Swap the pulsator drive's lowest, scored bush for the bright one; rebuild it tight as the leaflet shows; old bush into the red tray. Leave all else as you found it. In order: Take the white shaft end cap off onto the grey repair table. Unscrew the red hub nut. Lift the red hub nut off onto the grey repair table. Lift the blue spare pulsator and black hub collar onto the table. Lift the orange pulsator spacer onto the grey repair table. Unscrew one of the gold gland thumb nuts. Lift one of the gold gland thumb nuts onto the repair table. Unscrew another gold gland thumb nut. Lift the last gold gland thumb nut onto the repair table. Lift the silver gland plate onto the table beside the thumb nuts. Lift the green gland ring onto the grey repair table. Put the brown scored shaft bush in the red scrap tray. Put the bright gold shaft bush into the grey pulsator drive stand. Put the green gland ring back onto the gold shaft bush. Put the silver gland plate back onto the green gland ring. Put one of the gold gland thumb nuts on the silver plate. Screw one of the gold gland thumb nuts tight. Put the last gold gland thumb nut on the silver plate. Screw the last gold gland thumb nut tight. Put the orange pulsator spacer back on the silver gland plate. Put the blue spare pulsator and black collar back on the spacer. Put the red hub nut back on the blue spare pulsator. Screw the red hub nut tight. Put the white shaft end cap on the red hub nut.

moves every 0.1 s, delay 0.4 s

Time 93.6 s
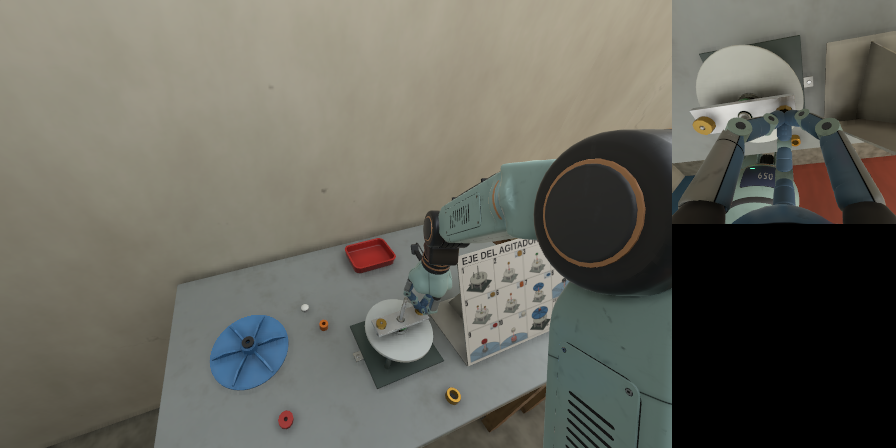C537 R554644351500600500597501478000t500493646i507504646m494504646e552525285

R501508501500442499500
R501508501500441499500m510495496
R501508501499441499500
R501509502499441499500
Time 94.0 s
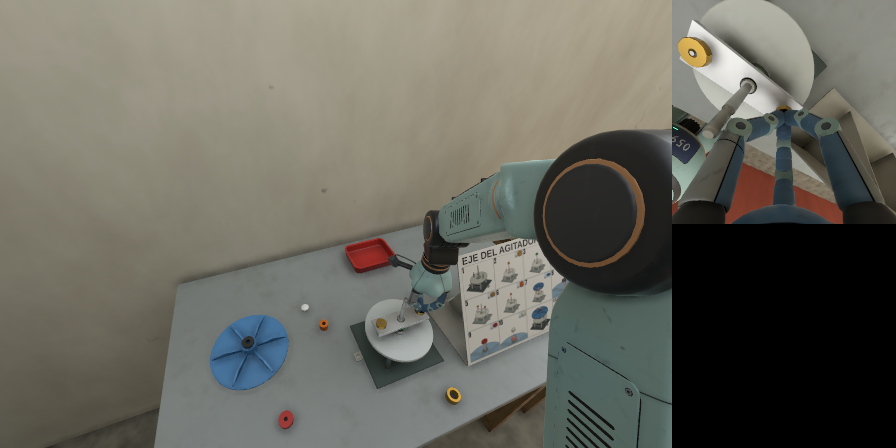C537 R554644351499600500581500558000t500493646i507504646m494503647e552525285

R501509502500441499500
R501509502500442500500m509495495
R501509502500442500500
R500509502500442499500
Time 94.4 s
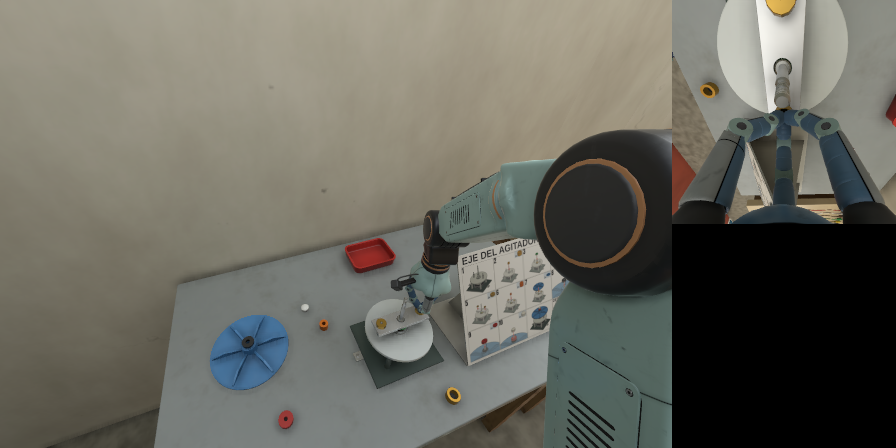C537 R554644350500600500509500600000t500493647i507504647m495503647e552525285

R500509502500442499500
R500509502499441500500
R500509502499441500500
R500509502500441500500
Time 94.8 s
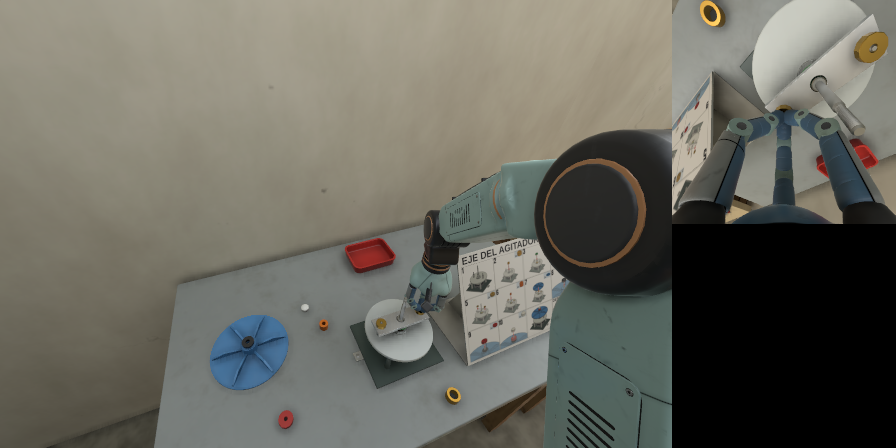C537 R554644350500600500431500573000t500493647i507504647m495503647e552525285

R500508502500442500500
R499508501500442499500
R499508501500446499500
R499504501500465500500
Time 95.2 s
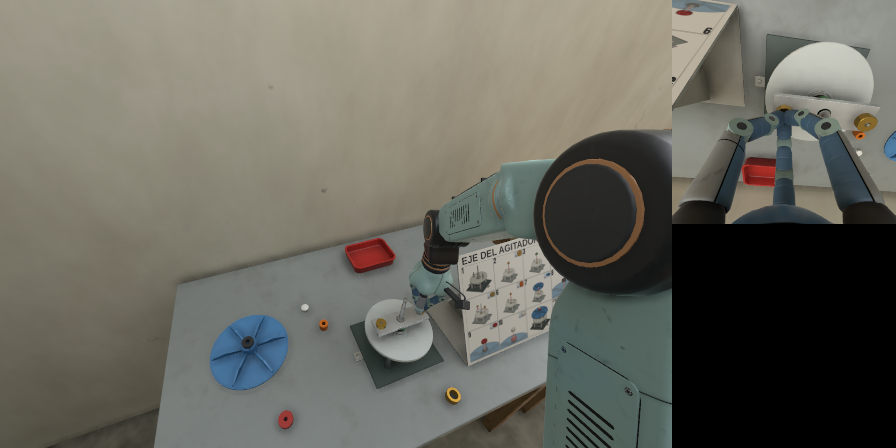C537 R554644350500600500400500495000t500493647i507504647m495503647e552525285

R500500501
R500499501
R499499500500499500500
hold
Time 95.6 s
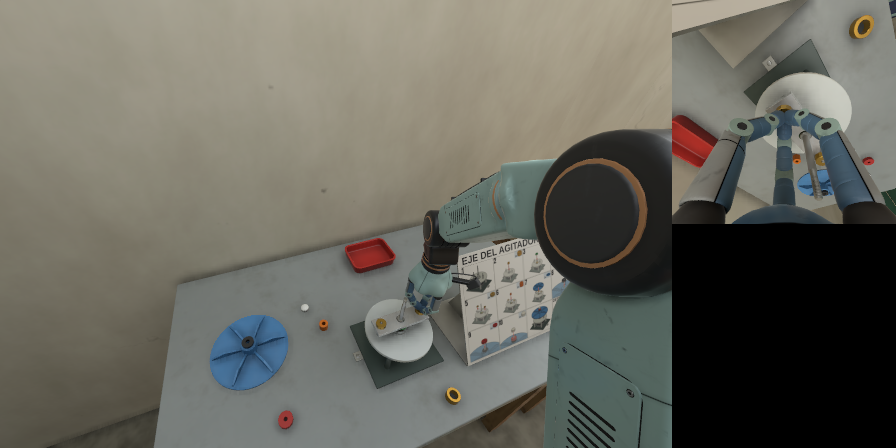C537 R554644351500600500432500427000t500494647i507504647m495503647e552525285

hold
R501500500500523500500
R501501500500547500500
R500501500500556501500
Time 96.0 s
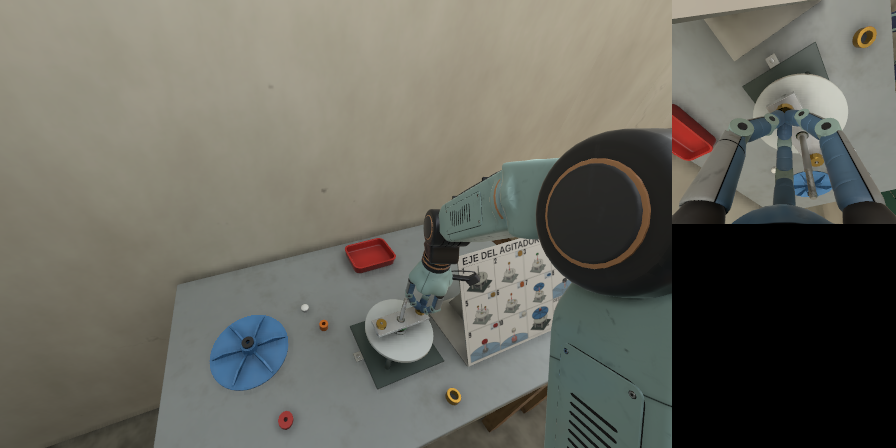C537 R554644350500600500436500423000t500494647i507504647m495504647e552524284

R499500500500557501500t500506498i495497498m506495497
R500500500500557500500
R500500500500556500500t500505497i495497497m506496496
R500500500500556501500t500505497m506496496
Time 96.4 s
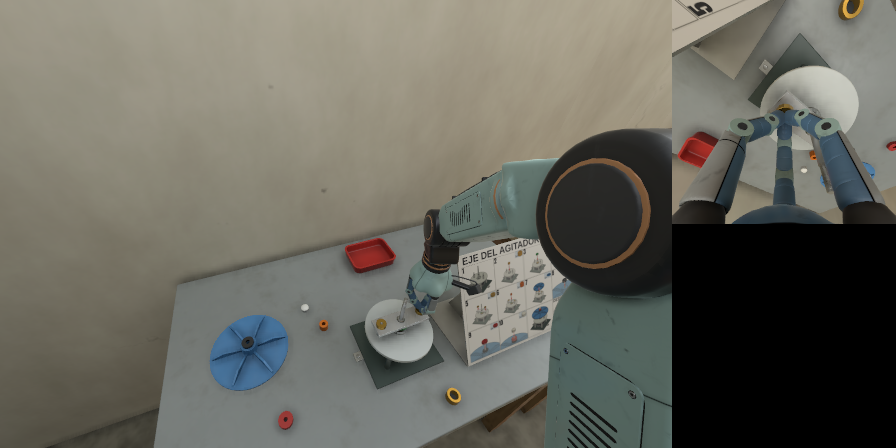C537 R554644350500600500409500458000t500494647i507504647m495504647e552524284

R500500500500557501500
R500500500500557500500
R500501500500556500500
R500501500501557500500t500504497
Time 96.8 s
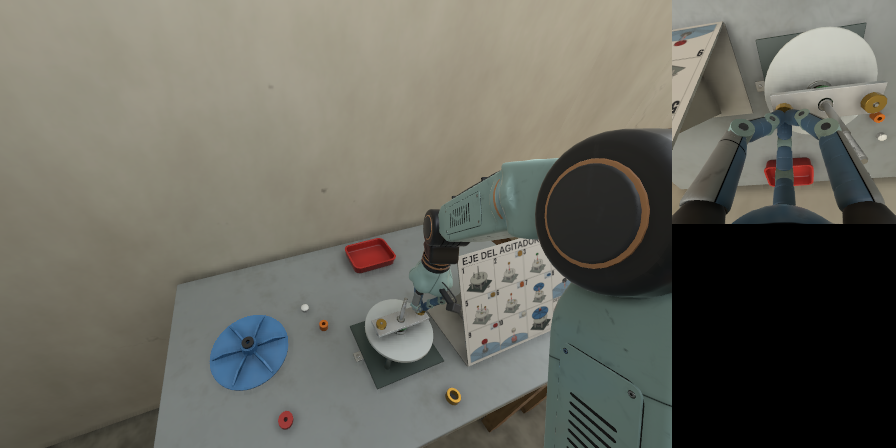C537 R554644350500600500408500540000t500493647i507504647m494504648e552524284

R500500500501558501500
R500500500500557501500m506497497
R500500500500557501500i495497497
R500500500500557500500
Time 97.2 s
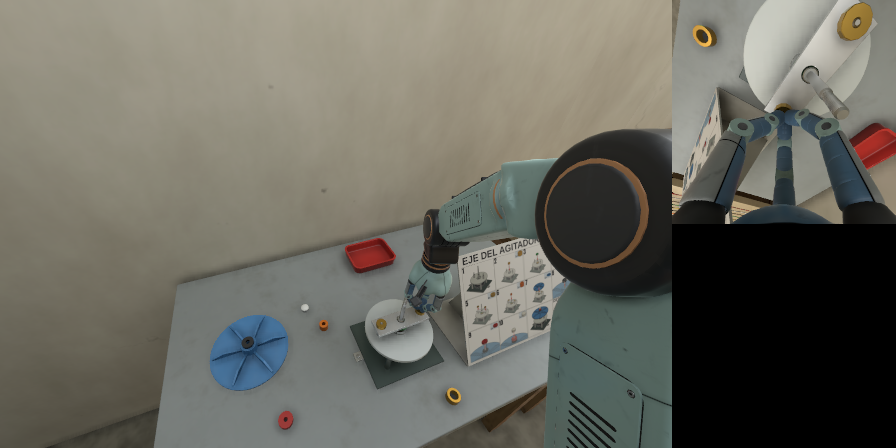C537 R554644350500600500470500595000t500493647i507504647m494504647e552524284

R500500500500556500500
R500500500500556501500
R500500500501557501500
R500500500501556500500t500504498
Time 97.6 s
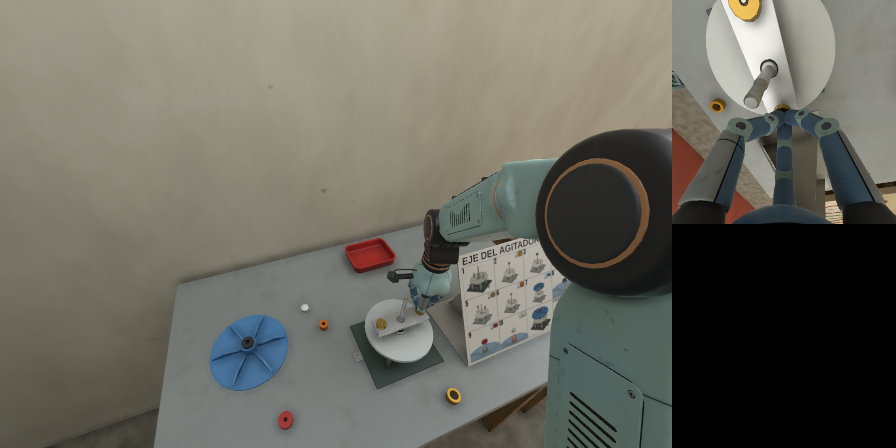C537 R554644350500600500553500585000t500493647i507504647m494504647e552524284

R500500500500556500500m505497497
R500500500500557500500
R500500500500557501500
R500500500500558501500
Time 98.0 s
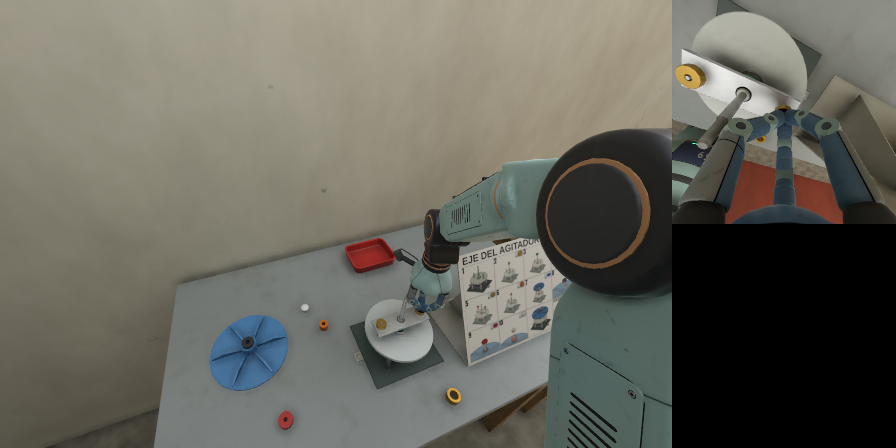C537 R554644350500600500599500517000t500493647i507504647m494504647e552524284

R500501500500549500500m505498497
R500505500500510500500
R500508500500467500500
R500508500500447499500
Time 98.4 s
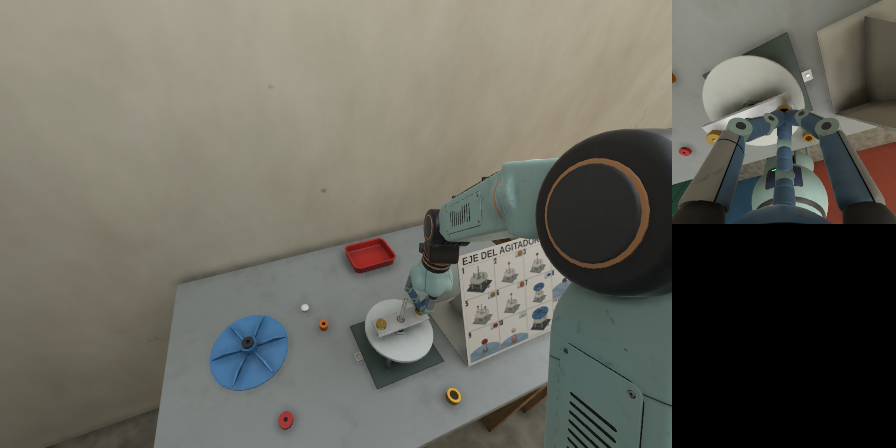C537 R554644350499600500578500437000t500493647i507504647m494504647e552524284

R500508500500442499500t500506497i493495496m508496496
R501508500499442499500t500507497
R501508500499441499500m509495496
R501508500499441500500
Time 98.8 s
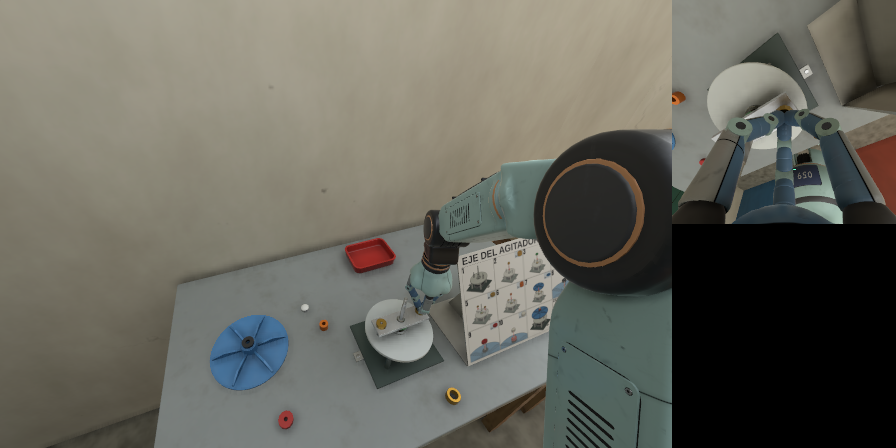C537 R554644351500600500580500440000t500493646i507504646m494504646e552525285

R502508500499441500500i492496496
R501508501500442499500t500508497
R501508501500442499500i492496496m509495496
R501508501500442499500
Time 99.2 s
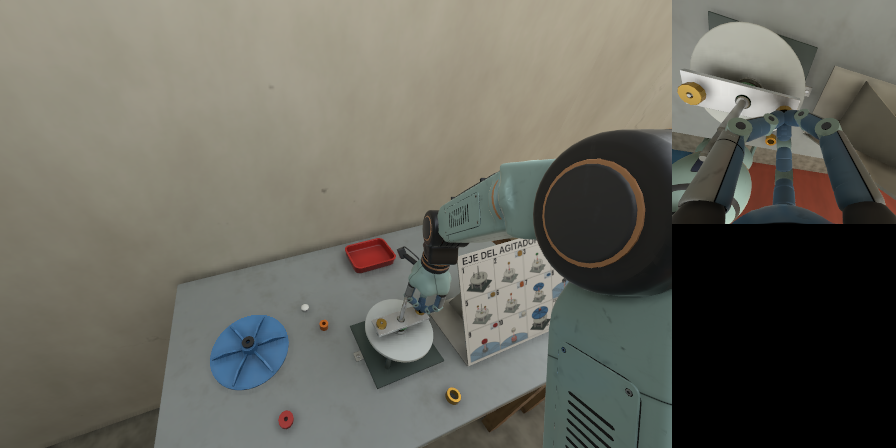C537 R554644351500600500598500520000t500493646i507504646m494504646e552525285

R502508502500442499500
R501509502500441499500m510495495
R501509502499441499500
R501509502499442499500
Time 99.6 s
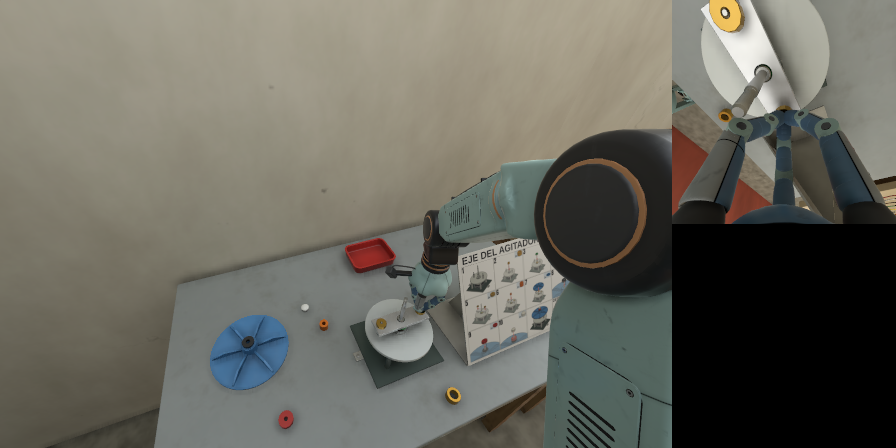C537 R554644351500600500550500587000t500493647i507504647m494503647e552525285

R501509502500443500500
R501508502500442500500
R500508502500441500500
R500508502500441499500
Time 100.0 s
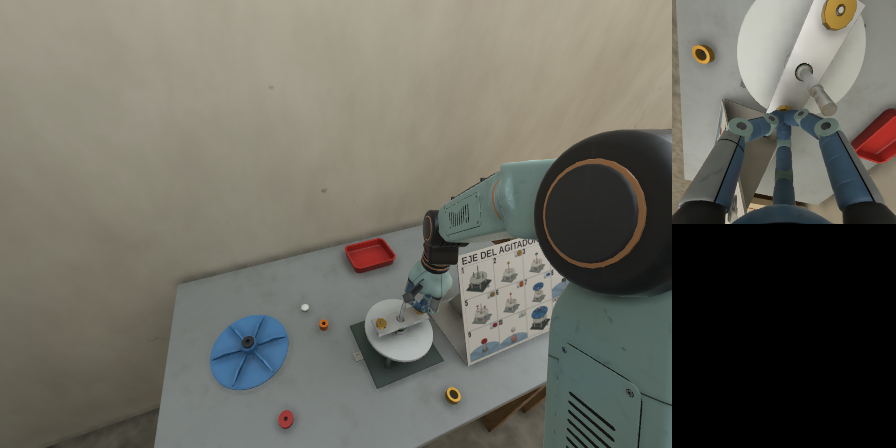C537 R554644350500600500467500594000t500493647i507504647m495503647e552525285

R500509502500441499500
R499508502500442500500
R499508502499442500500
R499508502499443499500
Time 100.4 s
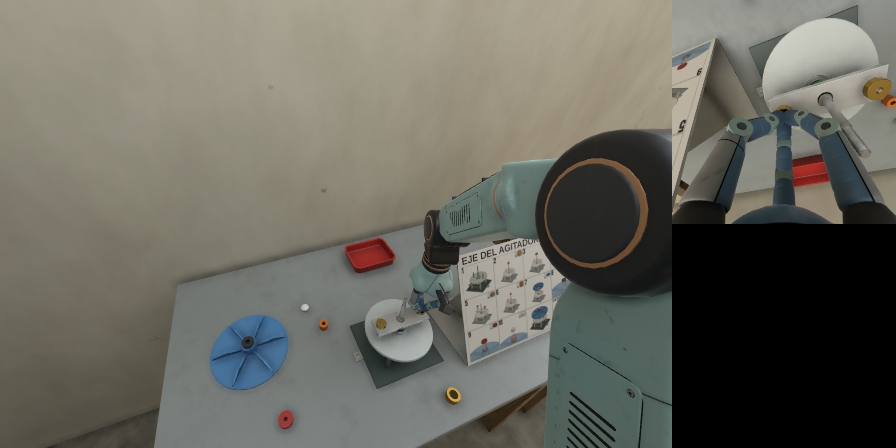C537 R554644350500600500407500537000t500493647i507504647m495503647e552525285

R499508501500446500500
R499504501500466500500
R499500501500487500500
R499499500
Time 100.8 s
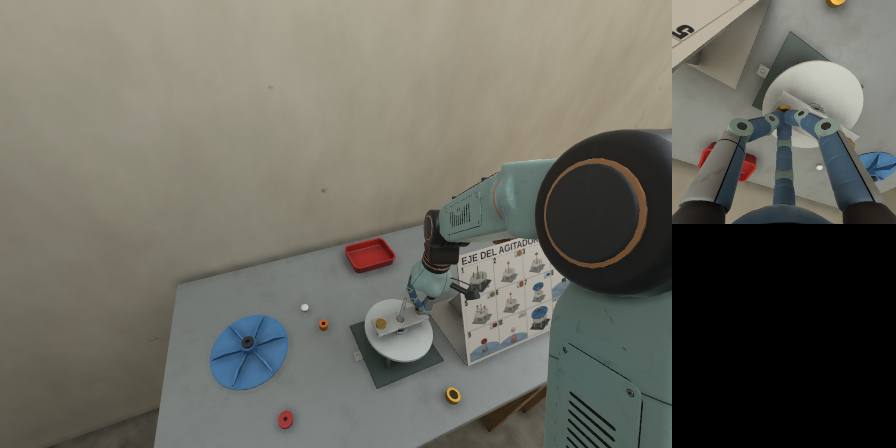C537 R554644351500600500411500454000t500494647i507504647m495503647e552525285

hold
hold
hold
R500500501500523500500
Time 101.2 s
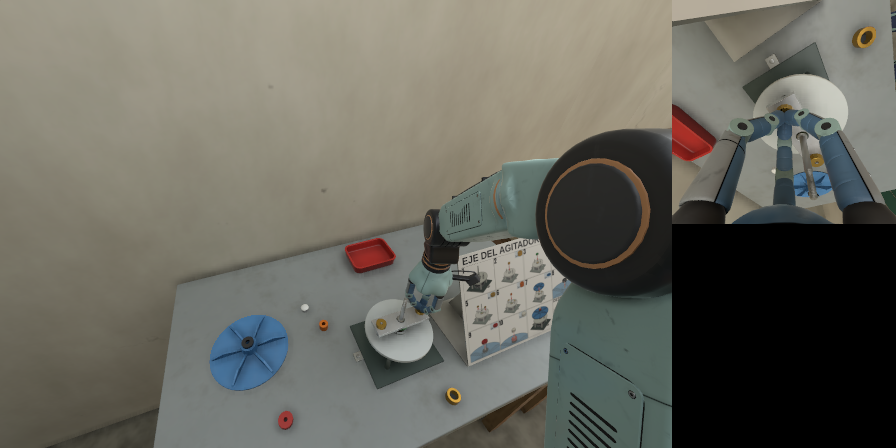C537 R554643350500600500436500423000t500494647i507504647m495504647e552524284

R501500501500547500500
R501500500500555501500
R500500500500556501500t500506498i495497498m506495497
R500500500500557500500
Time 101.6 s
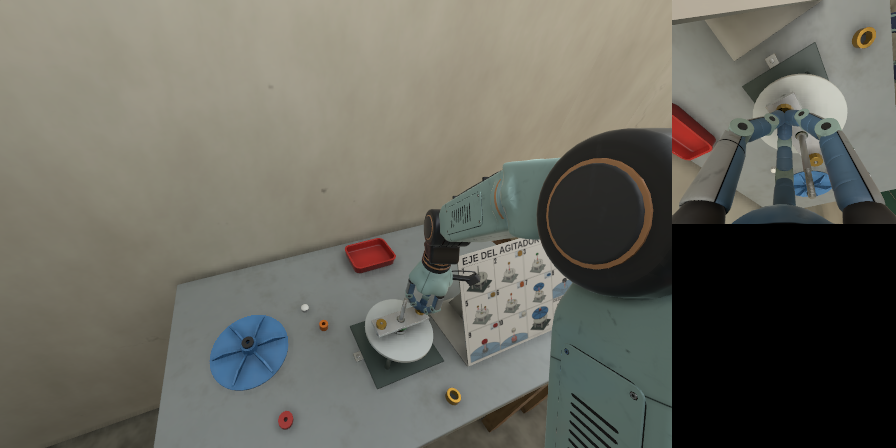C537 R554643350500600500433500426000t500494647i507504647m495504647e552524284

R500501500500557500500t500505497i495497497m506496496
R500501500500557501500t500505497m506496496
R500500500500556501500
R500500500500556500500
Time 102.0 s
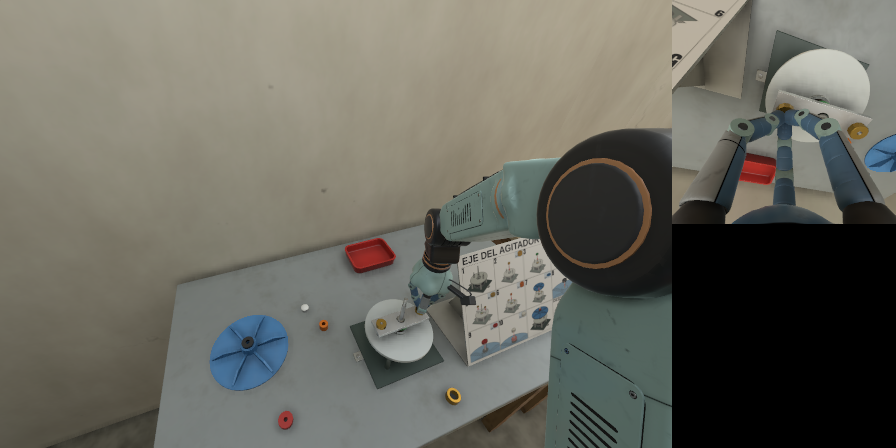C537 R554643350500600500400500498000t500494648i507504647m494504648e552524284

R500500500500557500500
R500500500500557500500
R500500500501556501500t500504497
R500500500501556501500
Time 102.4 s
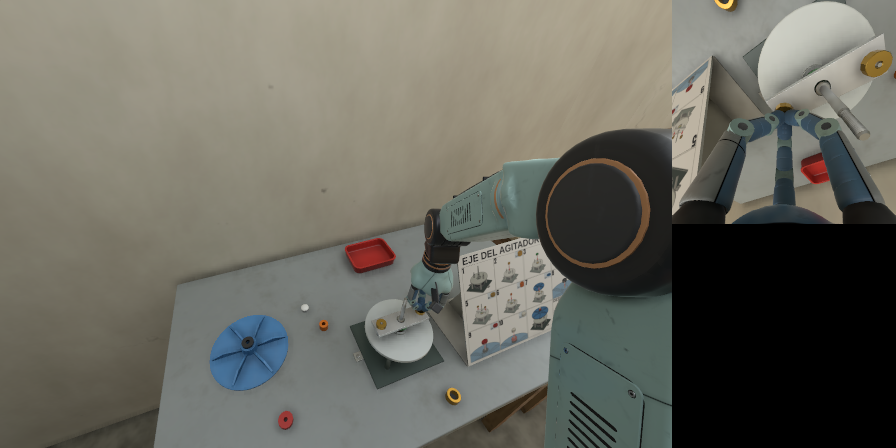C537 R554643350500600500433500574000t500493647i507504647m494504648e552524284

R500500500500556500500m506497497
R500500500500557500500i495497497
R500500500500557501500
R500500500500556501500
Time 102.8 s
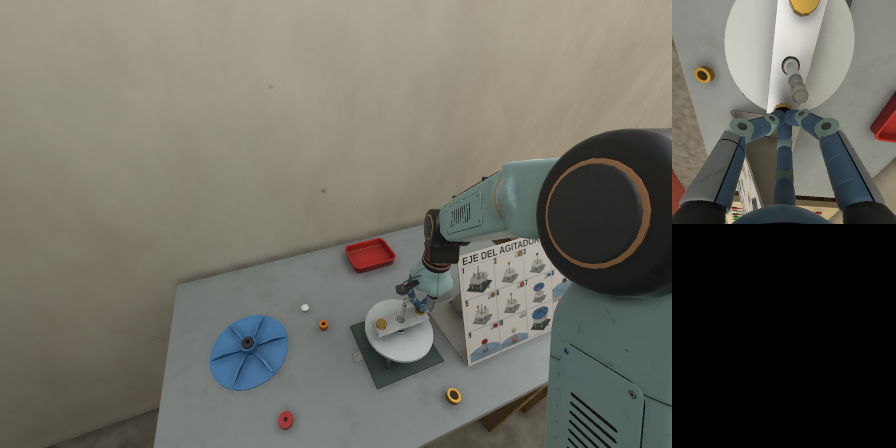C537 R554643350500600500512500599000t500493647i507504647m494504647e552524284

R500500500500557500500
R500500500501557500500
R500500500501557500500
R500500500500557501500t500504498m505497497
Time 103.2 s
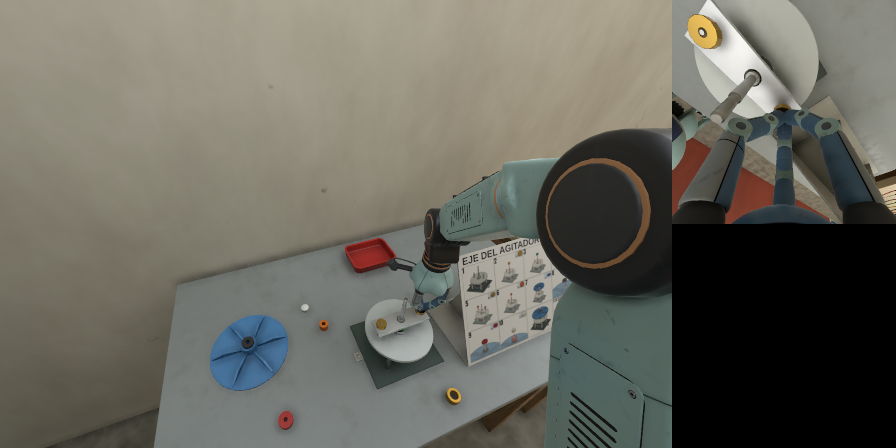C537 R554643350500600500582500557000t500493647i507504647m494504647e552524284

R500501500500557501500
R500501500500556500500
R500501500500549500500m505498497
R500504500500509500500
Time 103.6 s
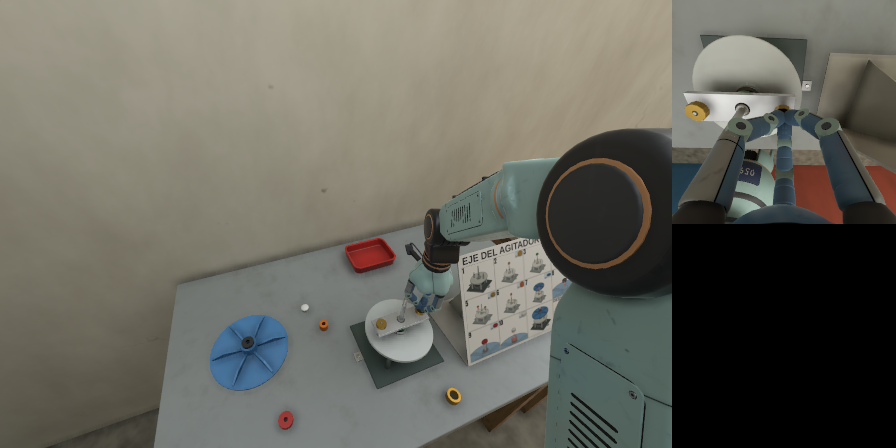C537 R554643350500600500597500475000t500493647i507504647m494504647e552524284

R500508500500467500500
R500508500500448499500
R500508500500443499500t500506497i493495496m508496496
R501508500499442499500t500507497m509496496
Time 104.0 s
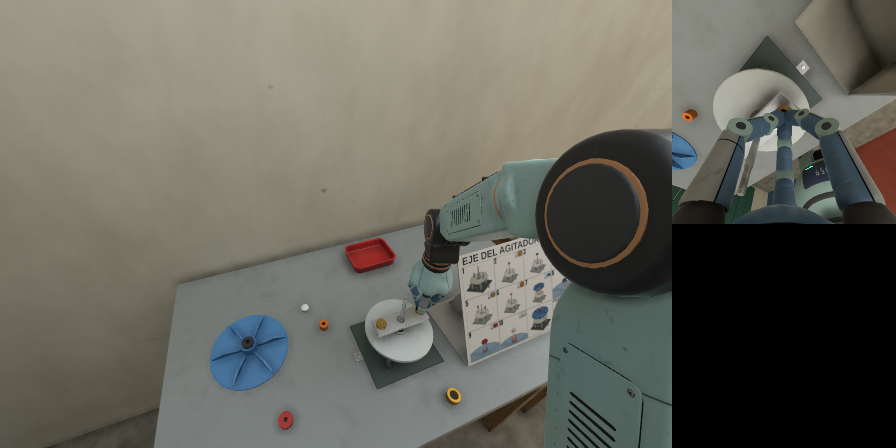C537 R554644351500600500557500418000t500493647i507504647m494504647e552525284

R501508500499442499500m509495496
R501508500499441499500i492496496
R501508500499442500500t500508497
R502508500499443500500
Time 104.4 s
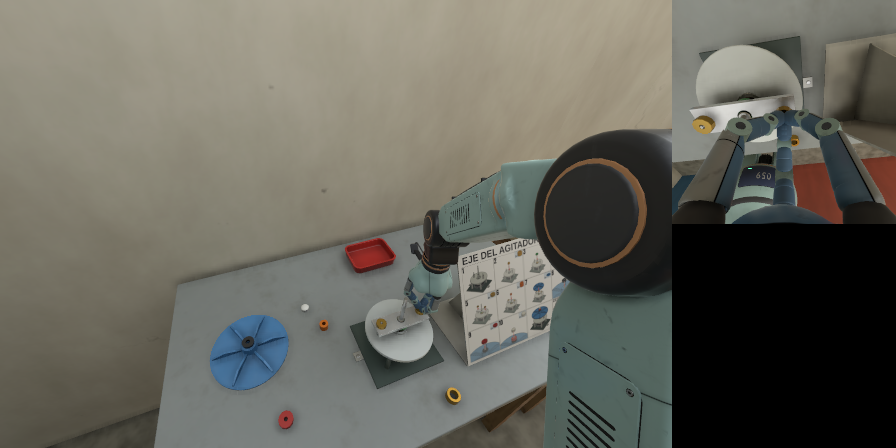C537 R554644351500600501598500478000t500493646i507504646m494504646e552525285

R502508500500443499500
R502508501500442499500m510495496
R502508501500441499500
R502509502500442499500
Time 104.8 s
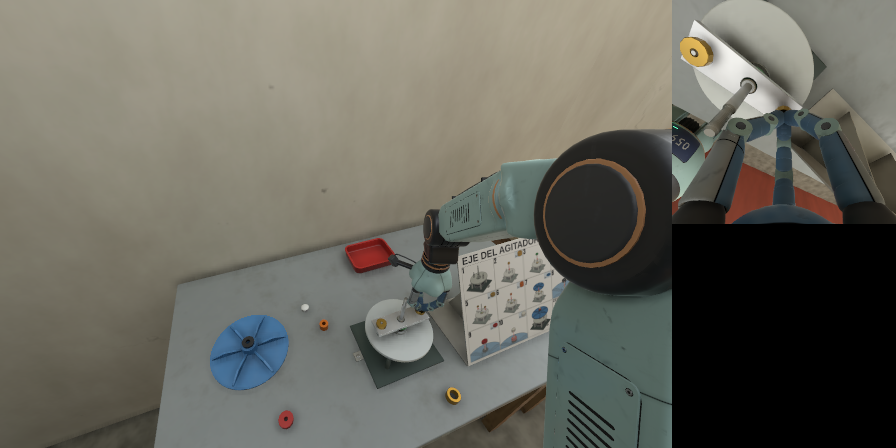C537 R554644351499600500581501559000t500493647i507504647m494503647e552525285

R502509502500443499500m509495495
R502509502500443499500
R502509502500442499500
R501509502500441499500
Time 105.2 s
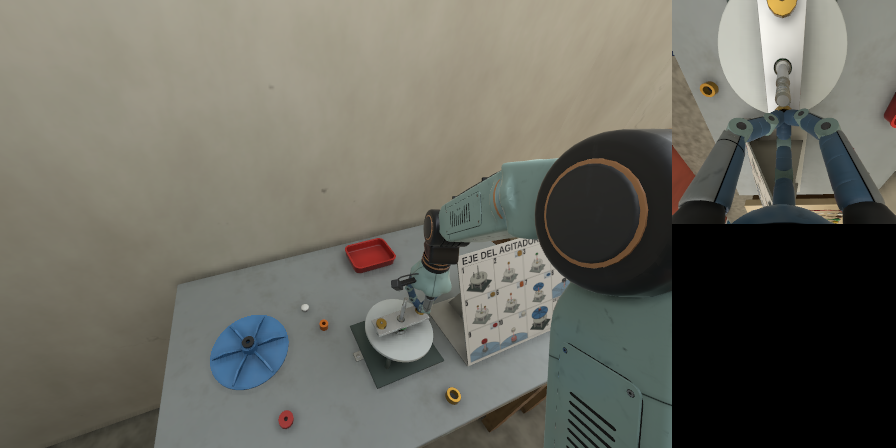C537 R554644351500600500509500600000t500493647i507503647m495503647e552525285

R501509502500442499500
R501509503499443499500
R501509503499442500500t500508497
R501508503500441500500
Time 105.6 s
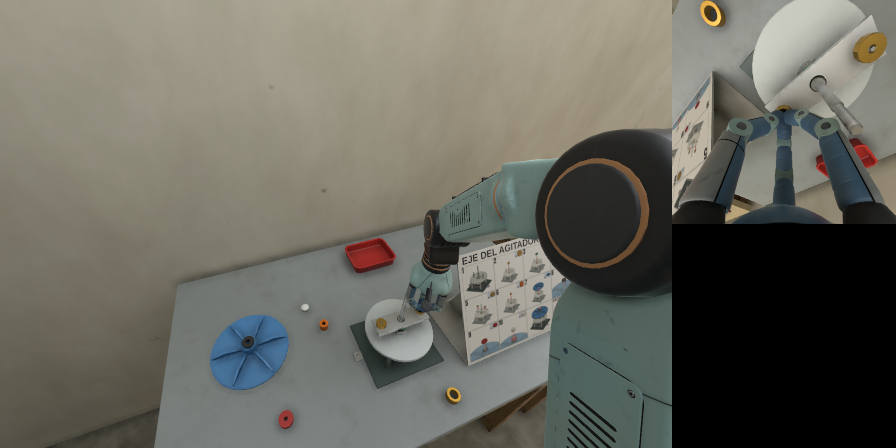C537 R554644350500600500431500572000t500493647i507504647m495503647e552524285

R500509502500442500500
R499509502500442499500
R499508502500445499500
R499504502500465500500
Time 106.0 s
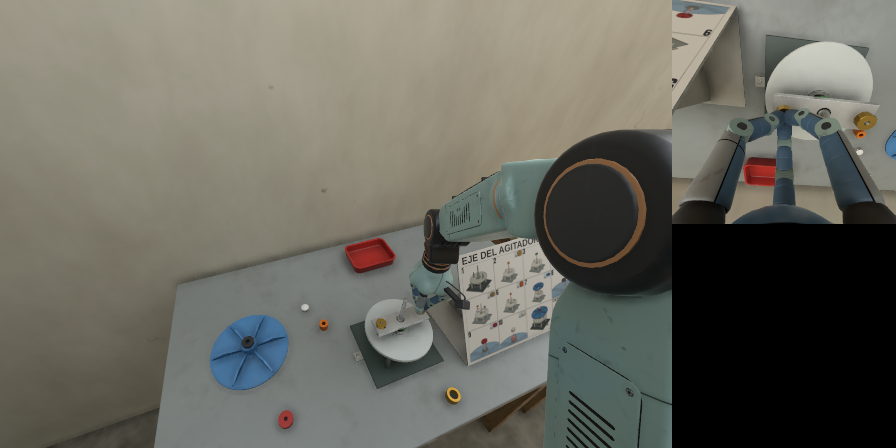C537 R554644351500600500400500497000t500494647i507504647m495504647e552525285

R499500501500487500500
R500499501
hold
hold
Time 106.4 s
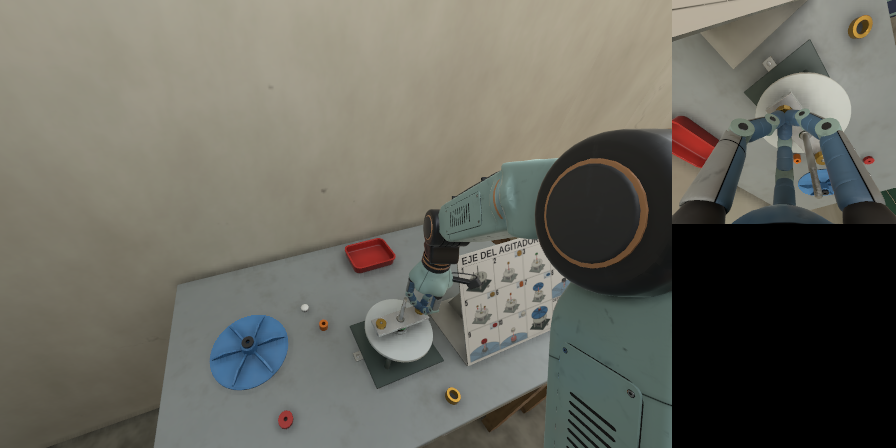C537 R554644351500600500432500427000t500494647i507504647m495504647e552524285

hold
R499500500500524500500
R499500499500548501500
R500500499500557501500
R500500500500558500500t500505497i494496497m506495496
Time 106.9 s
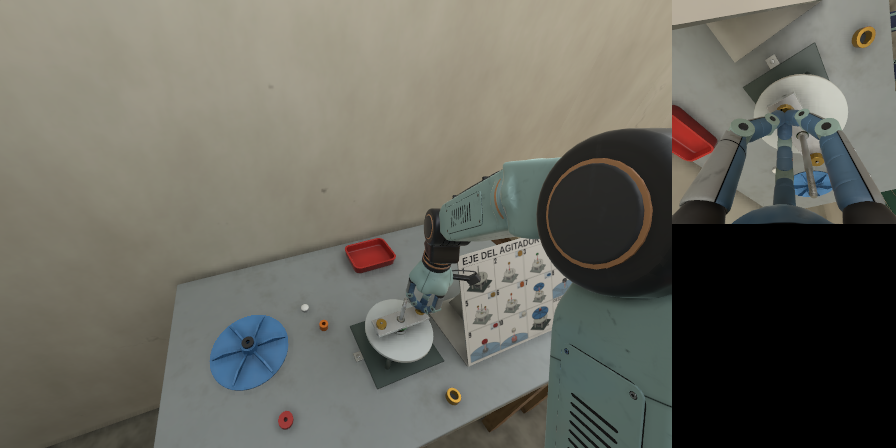C537 R554643350500600500436500424000t500494647i507504647m495504647e552524284

R500501500500558500500
R500501500500558501500i495496497m506496496
R500500500500558501500
R500500500500558500500m506496497
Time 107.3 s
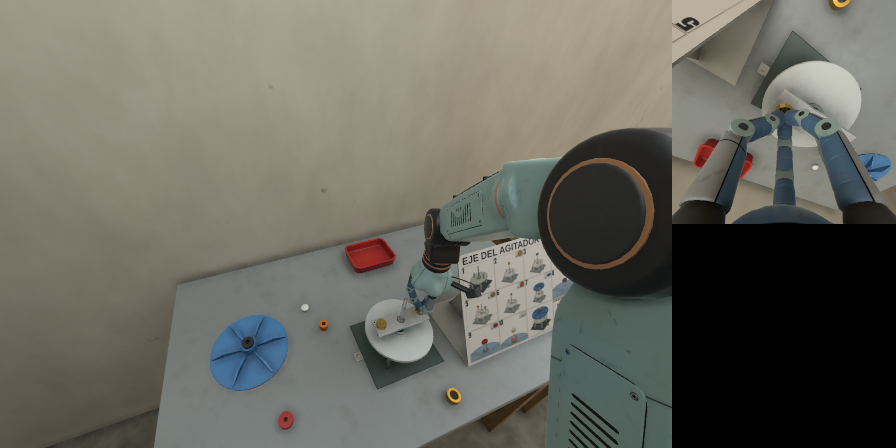C537 R554643350500600500405500470000t500494647i507504647m495504647e552524284

R500500500500558500500t500505498i495497497
R500500500501558500500
R500500500501557500500
R500500500500558501500m506497496
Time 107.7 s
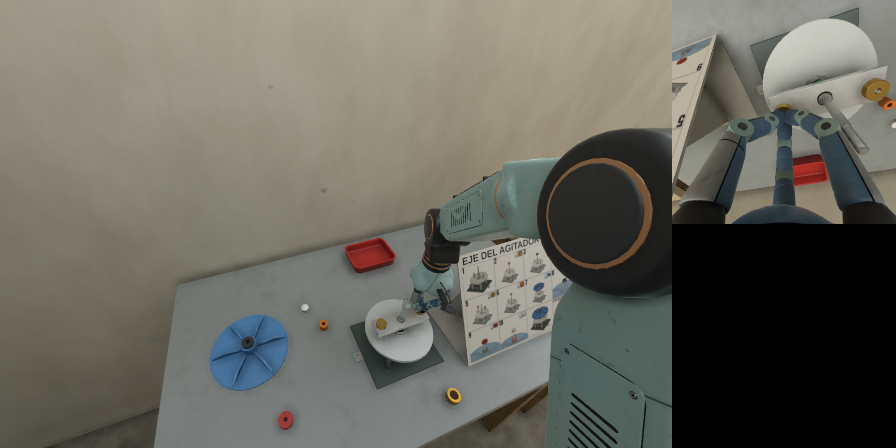C537 R554643350500600500416500554000t500493647i507504647m494504647e552524284

R500501500500558501500
R500501500500559501500t500504497
R500500500501558500500
R500500500501549500500
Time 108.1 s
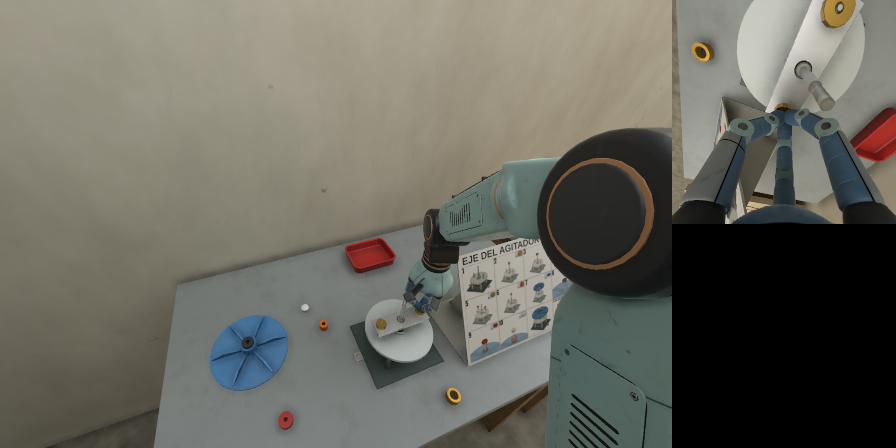C537 R554643350500600500487500599000t500493648i507504647m494504648e552524284

R500505500500509500500
R500509500499466500500
R500508500499446500500t500506497i493496496m507496496
R500508500500442500500t500507497i492495496m509495496
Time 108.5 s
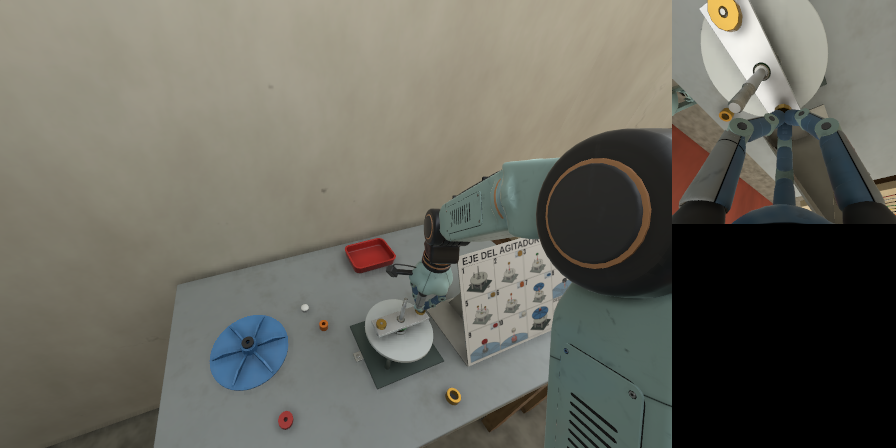C537 R554643350500600500567500574000t500493647i507504647m494504647e552524284

R501508500500441499500
R501508500499440499500t500508497
R501508500499440499500
R501509500499441500500
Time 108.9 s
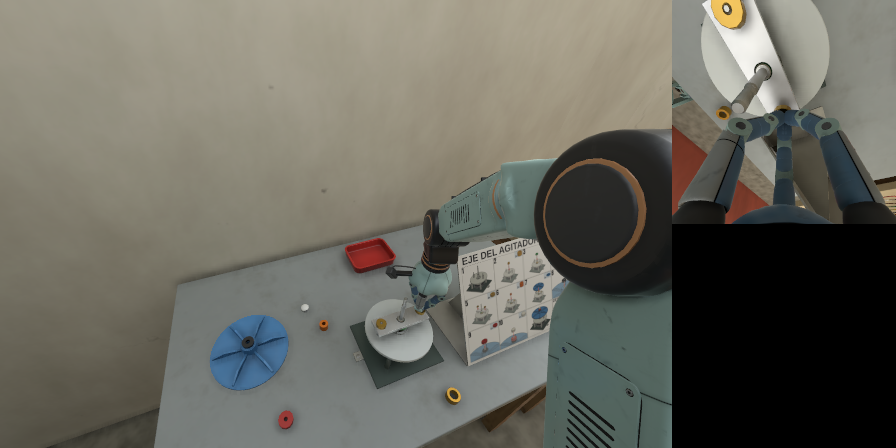C537 R554644351500600500546500589000t500493646i507504646m494504647e552525285

R501509500499440499500t500508497m509494496
R501509501499440499500m509494495
R501509501500441500500
R501509501500440500500
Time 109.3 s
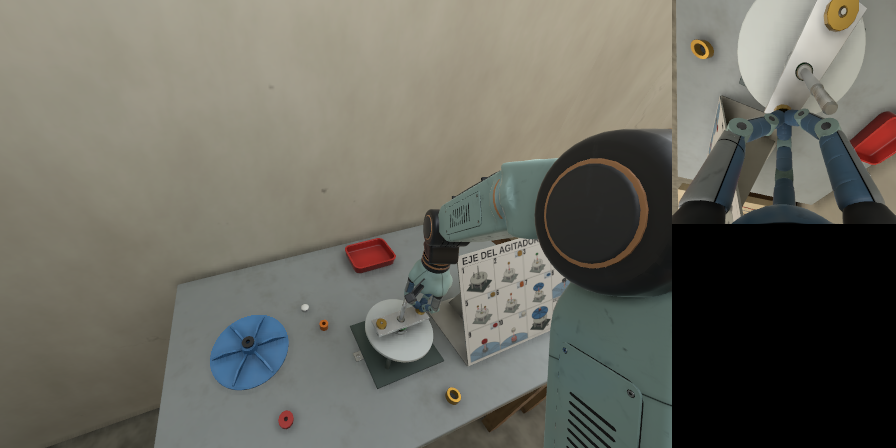C537 R554644351500600500462500593000t500494647i507504647m495504647e552524284

R500509501500441499500
R500509501499441499500
R500509501499440499500
R500508501500445499500
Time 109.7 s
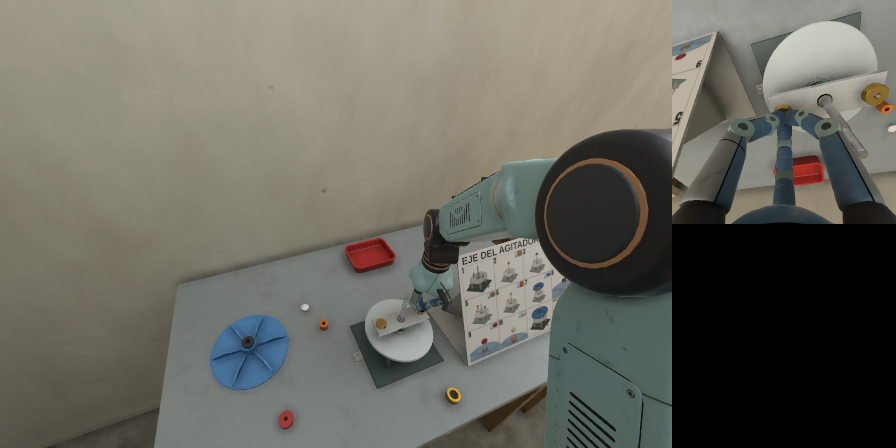C537 R554644351500600500405499530000t500494647i507504647m495504647e552524285

R500504501500464500500
R500500501
R500499501
hold
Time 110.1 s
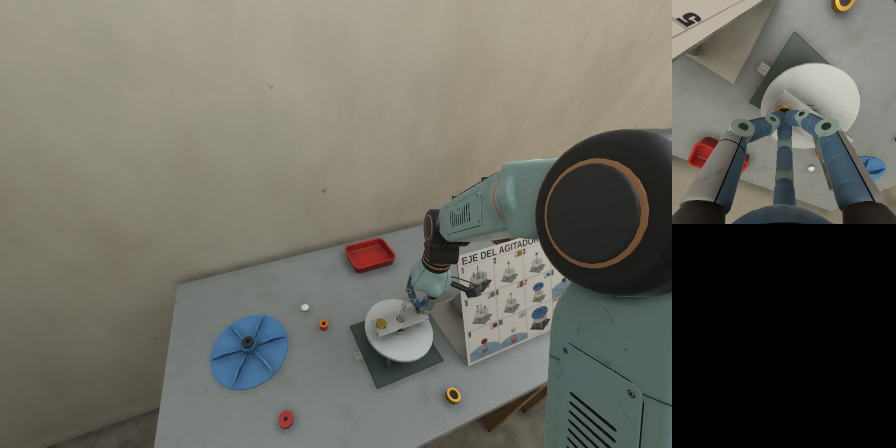C537 R554644350500600500415500447000t500494647i507505647m495504647e552524285

hold
hold
Rt500501498i497498497m503497497
Rt500489499i507504499m492503499
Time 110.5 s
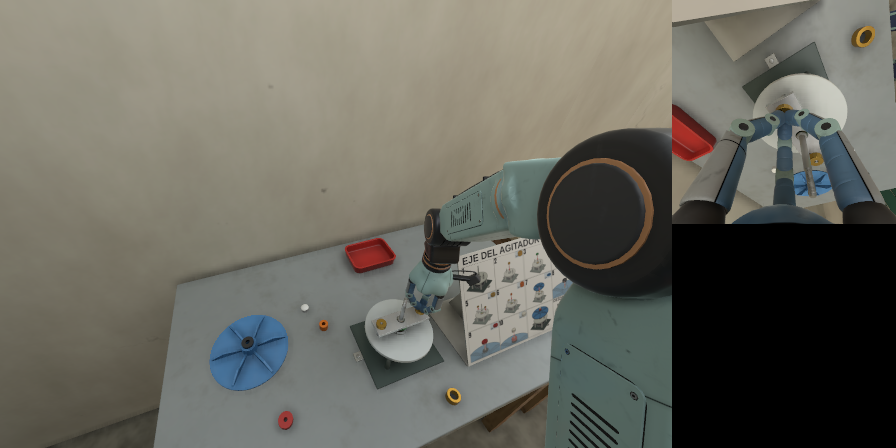C537 R554643350500600500436500423000t500494647i507504647m494504647e552524284

Rt500482499i514508499m485508499
Rt500484500i514508500m485508500
hold
hold
hold
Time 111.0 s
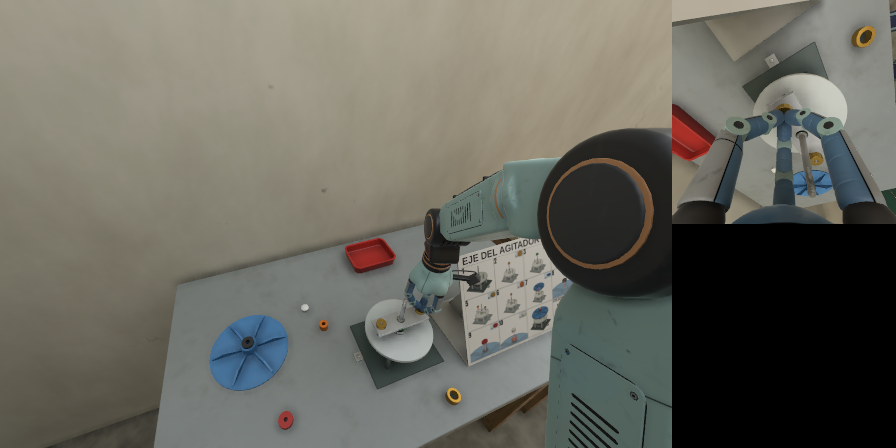C537 R554643350500600500436500423006t500488646i509505646m492505646e552524284

R500501500
R500505500
R501509500
R501509500
R500507500
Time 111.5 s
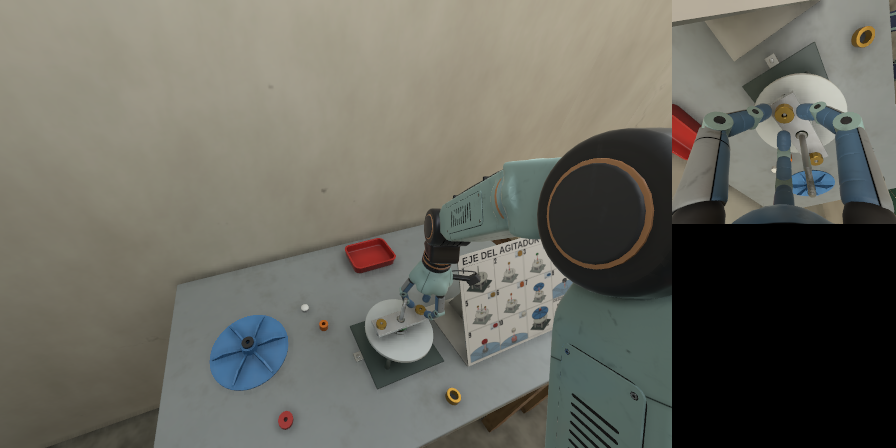C537 R554643350500600500436500423034t500475647i522512646m479512647e552524284

hold
R500502500
hold
hold
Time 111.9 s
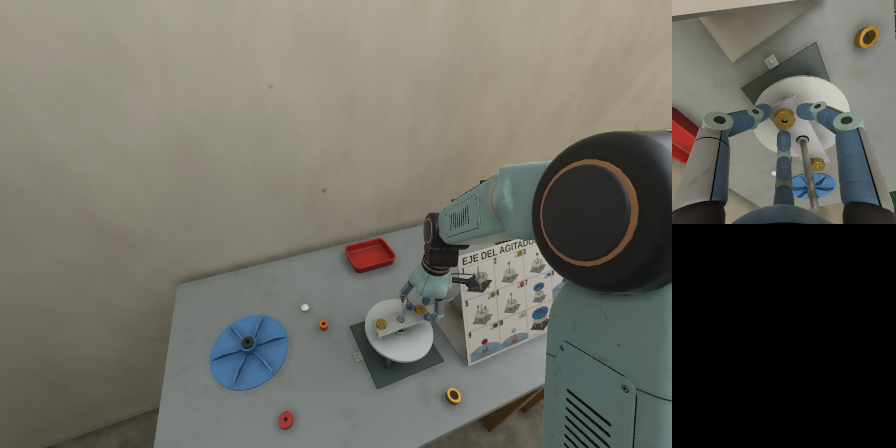C537 R554646350500600500436500423034t500475647i522513646m478512647e552525285

hold
Rt500505500i496498500m504498500
hold
Rt500505500m504498500
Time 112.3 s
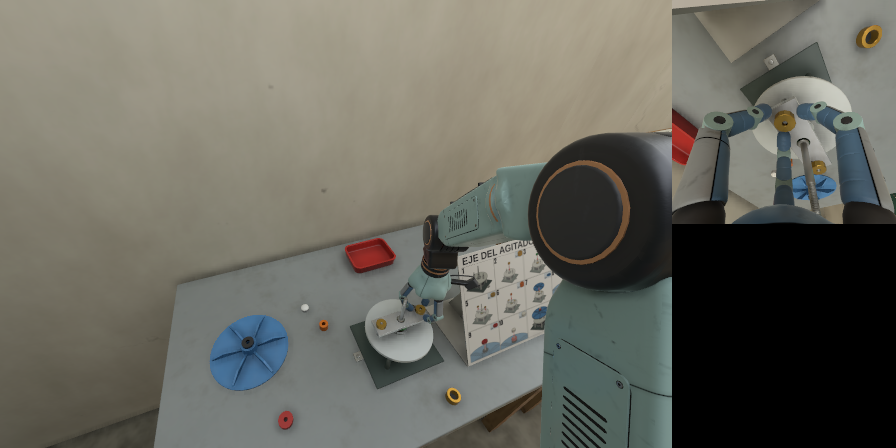C537 R554647350500600500436500423034t500475647i522513646m478512647e552526286

Rt500505500i496498500m504498500
Rt500505500i496498500m504498500
Rt500503500m505497500
Rt500503498i496498498m505497498
Rt500509495i489493494m512493493
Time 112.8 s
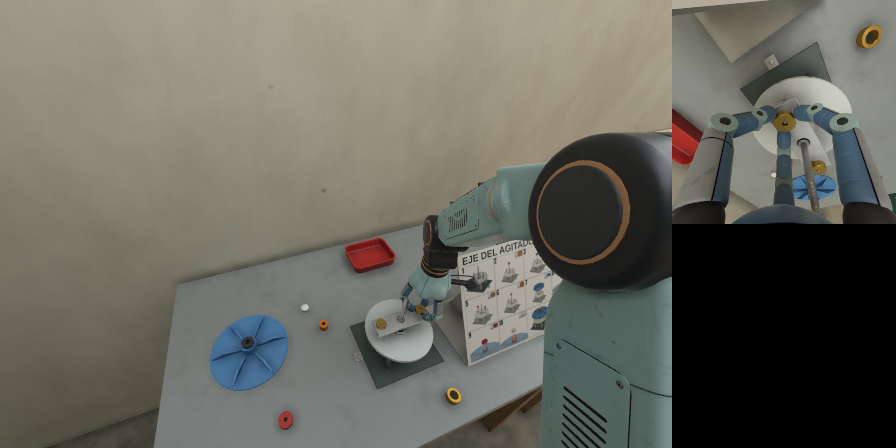C537 R554647350500600500436500423025t500481647i518511646m482510647e552526286

Rt500515493i483490490m518489489
Rt500515492i482490489m518489488
hold
R500499500t500514493
R500498500i483491490
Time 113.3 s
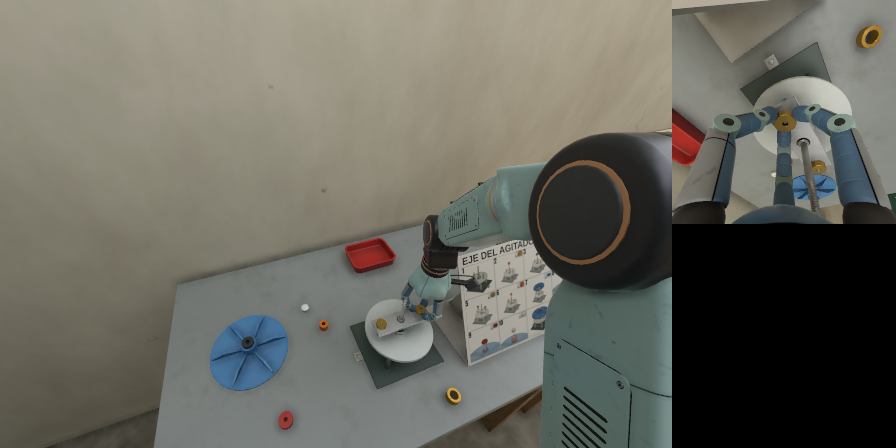C537 R554647350500600500436500423020t500483646i517510646m484509647e552526286

R500497500
R500497500
R500498500
R500498500
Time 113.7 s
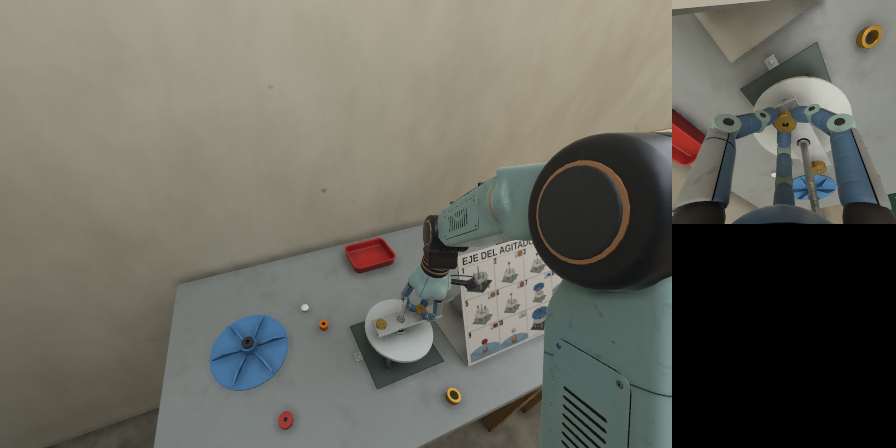C537 R554647350500600500436500423019t500484646i516509645m485509646e552526286

R500498500
R500498500
hold
hold
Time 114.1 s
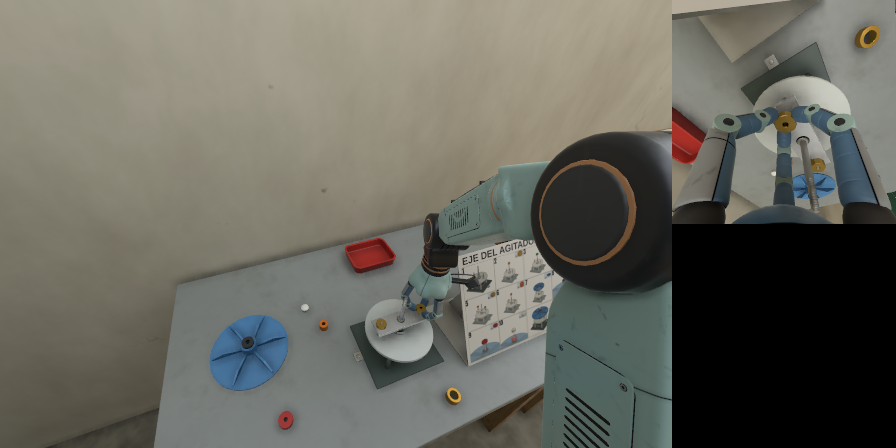C537 R554646350500600500436500423019t500484646i516509645m485509646e552525285

hold
R500489500
R500477500
R500464499
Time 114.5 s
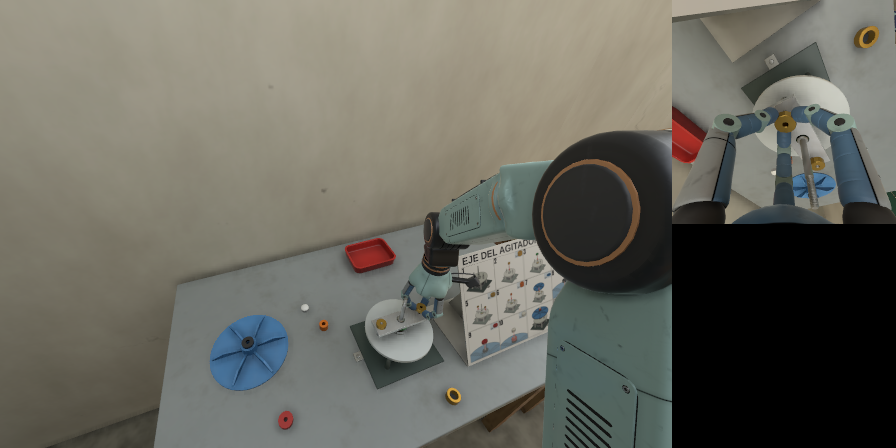C537 R554645350500600500436500423019t500484646i516509645m485509646e552525285

R498457499500501500500
R492456497500507500500
R483461496499515500500
R471477494499526500500
